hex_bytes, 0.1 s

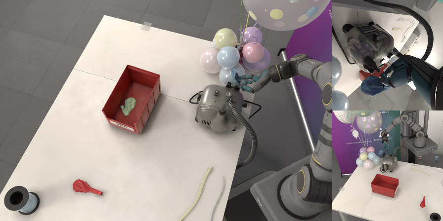R 241 1000 635, -80 32 50, -44 24 -86, 3, tips 14 29 104, 13 51 105, 5 38 53. Camera 1184, -3 89 46, 100 3 0

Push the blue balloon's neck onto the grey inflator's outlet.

800800800800800800FFF800800800800800800800800800
